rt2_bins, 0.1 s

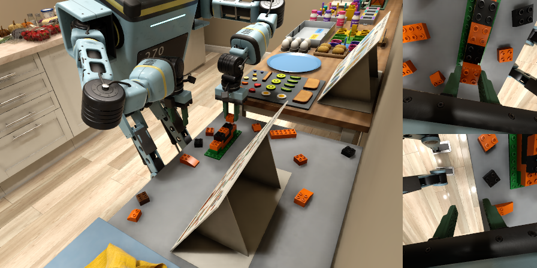R 263 -116 111, 1 1 -100, 99 14 1, 48. L 388 41 87, -1 0 -100, -99 -14 1, 31. Base. Camera 905 -692 652, -55 60 -58, 77 64 -8

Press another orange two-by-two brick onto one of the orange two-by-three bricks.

0 128 128 128 128 128 128 144 127 128 125 128 128 128 255 128 128 128
